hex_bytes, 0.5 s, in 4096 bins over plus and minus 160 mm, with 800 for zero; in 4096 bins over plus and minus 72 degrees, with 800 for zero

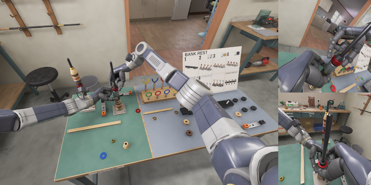R -124 457 491, -19 87 -46, -92 0 39, 20, tips 15 23 125, 15 72 126, 6 44 74, -10 40 66, -22 39 59. L -130 518 487, 92 38 10, 11 0 -99, 14, tips 16 -26 124, 16 -65 126, 6 -45 63, -10 -43 56, -22 -42 50. Base. Head -12 45. Camera 646, 0 71 70, 100 0 0

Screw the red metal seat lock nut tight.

8037EF8007B580687EFD97FF856801802797802800800800800800800800800800803801805800800800FF8800800800800800800800800800800800800800800800800800800800800
